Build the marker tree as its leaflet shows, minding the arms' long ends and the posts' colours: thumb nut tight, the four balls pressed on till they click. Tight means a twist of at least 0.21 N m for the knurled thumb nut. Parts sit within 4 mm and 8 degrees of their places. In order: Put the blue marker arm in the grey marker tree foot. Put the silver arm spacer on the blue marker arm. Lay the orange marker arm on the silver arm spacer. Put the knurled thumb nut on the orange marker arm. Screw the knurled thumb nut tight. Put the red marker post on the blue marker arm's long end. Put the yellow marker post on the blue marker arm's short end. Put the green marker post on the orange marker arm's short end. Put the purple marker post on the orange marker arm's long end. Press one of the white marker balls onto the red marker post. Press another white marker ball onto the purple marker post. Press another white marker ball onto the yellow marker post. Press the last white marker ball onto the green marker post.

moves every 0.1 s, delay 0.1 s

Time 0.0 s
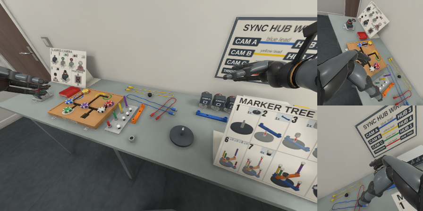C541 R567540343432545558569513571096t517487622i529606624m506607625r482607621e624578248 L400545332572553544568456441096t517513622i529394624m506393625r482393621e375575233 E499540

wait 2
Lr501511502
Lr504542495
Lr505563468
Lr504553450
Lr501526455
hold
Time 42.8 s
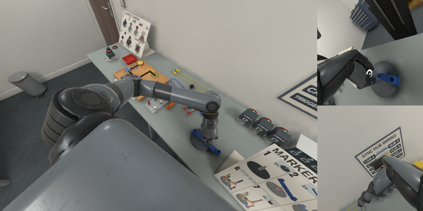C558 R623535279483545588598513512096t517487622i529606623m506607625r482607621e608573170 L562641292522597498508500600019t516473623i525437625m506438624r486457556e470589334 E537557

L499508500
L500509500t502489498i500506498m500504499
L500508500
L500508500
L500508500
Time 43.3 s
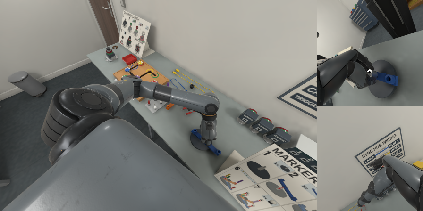C558 R623535279483545588598513512096t517487622i529606623m506607625r482607621e608573170 L562645292522597498508500600019t516473624i525437625m506437625r486457556e470590333 E537557

L500505500
hold
hold
L500500500t501492498i500505499m500503499
L500501500500501500500t500497500i500502500m500501500
Lt500501500i500499500m500499500
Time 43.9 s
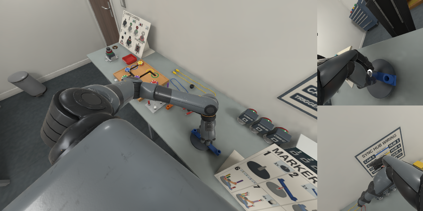C558 R623535279483545588598513512096t517487622i529606623m506607625r482607621e608573170 L562647292522597498508500600019t516473624i525437625m506437625r486457556e470591333 E537557

L500500500500501500500t500501500i500499500
Lt500502500i500498500m500498500
L500498500t500502500i500497500m500497500
L500487500t500505500i501493500m500493500r500501502
L500477500500497500500i501493500m500493500r500501505
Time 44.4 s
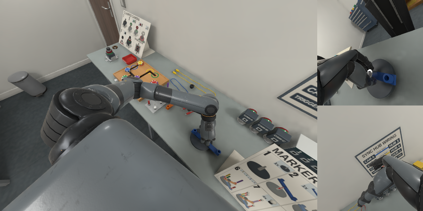C558 R623535279483545588598513512096t517487622i529606623m506607625r482607621e608573170 L562647292522597498509500600024t516476624i525435625m506435625r486457556e471591333 E537557

L500476500500491500500t501502500r500503507
L499481500499485501500r500502507
L499484499499482501500r500501505
L500485500499481500500i500500499r500500503
L500486501499481500500
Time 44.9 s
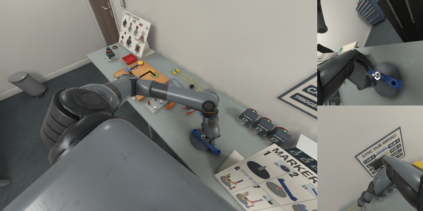C558 R623535279483545588598513512096t517487622i529606623m506607625r482607621e608573170 L562636292521598502489501599034t517479624i526428625m506428625r487460565e466589334 E537557

L499488503499482501500r500500501
L497491504498482501500
L496494507499481500500
L496496509499481500500
L495498511499482500500
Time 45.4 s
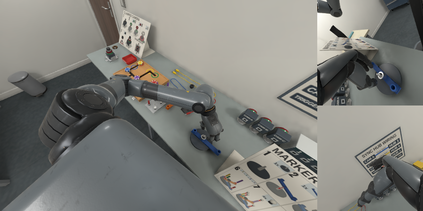C558 R623535279483545588598513512096t517487622i529606623m506607625r482607621e608573170 L561631294519598507455502589034t517479624i526428624m506428625r487460566e457590334 E537557

L494501512499482501500
L493502513499482501500
L493502514499482501500
L494502514499482500500
L494501513500481500500
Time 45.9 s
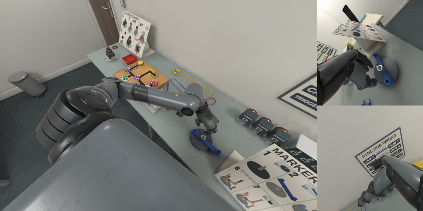C558 R623535279483545588598513512096t517487622i529606623m506607625r482607621e608573170 L557631302514599511425503566034t517479624i526428624m506428625r487460566e446592330 E537557

L493502513500481501500
L494502513499482501500
L494502514499482501500
L494502514500482501500
L494502514500482501500
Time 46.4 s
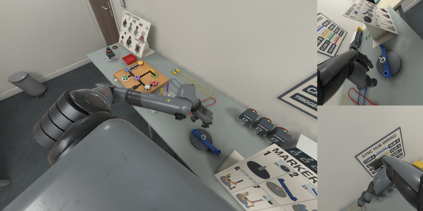C558 R623535279483545588598513512096t517487622i529606623m506607625r482607621e608573170 L554632309509599513408503539034t517479624i526428624m506428625r487460566e441595326 E537557

L494501513499482500500
L494501513499481500500
L493502514500481501500
L494502514500482501500
L494502514499482501500
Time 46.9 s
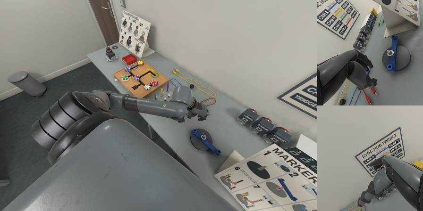C558 R623535279483545588598513512096t517487622i529606623m506607625r482607621e609573170 L550632317503599513400502505034t517479624i526428624m506428625r487460566e437600320 E537557

L494502514499482501500
L494502514500481501500
L494502514500481501500
L494502514500482500500
L494502513500482499500
